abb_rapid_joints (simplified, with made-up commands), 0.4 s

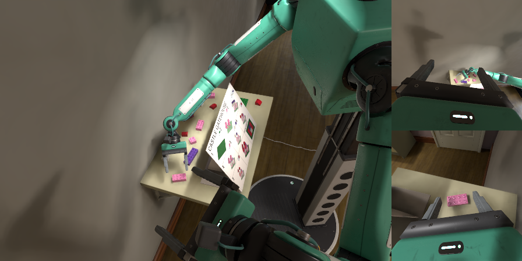R joints 41 16 -68 50 -78 49 -89, 613 -26 66, -1 72 -69, 100 1 1, 79. L joints 20 42 29 114 -87 88 -7, 537 421 635, 65 -68 -34, -61 -73 30, 110. Torso joints 915. Base. Camera 491 637 1065, 1 -66 -75, -99 7 -8
T_ROB_R: MoveAbsJ [40.6,16.3,-67.5,49.7,-77.8,49.1,-88.6], v10, fine, tool0;
T_ROB_R: g_MoveTo 79.0;
T_ROB_L: MoveAbsJ [19.5,42.3,29.1,114.1,-87.2,87.9,-7.2], v10, fine, tool0;
T_ROB_L: g_MoveTo 110.0;
Set_torso [915.1];
Set_base [0.0,0.0,0.0];

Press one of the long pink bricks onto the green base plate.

T_ROB_R: MoveAbsJ [45.0,16.9,-76.7,54.8,-89.0,47.0,-71.4], v100, fine, tool0;
